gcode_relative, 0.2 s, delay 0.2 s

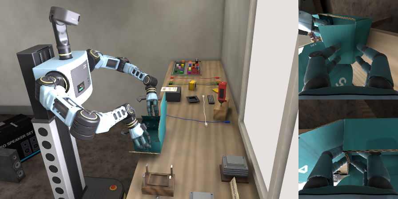R 452 -99 35, 44 0 -90, 2 100 1, 0, tips 18 -2 129, 19 11 129, -19 6 126, -19 -7 126. L 457 115 95, 16 -72 -68, 2 69 -72, 36, tips 19 27 131, 19 -24 130, -19 -27 131, -19 27 131. Base. Camera 686 -1114 776, -18 89 -42, 98 17 -6

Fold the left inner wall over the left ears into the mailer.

T1 G91 G1 X-0.1 Y-0.3 Z0.0
T2 G91 G1 X0.3 Y-4.0 Z-11.9 A7.8 B1.3 C-1.3 S40.8
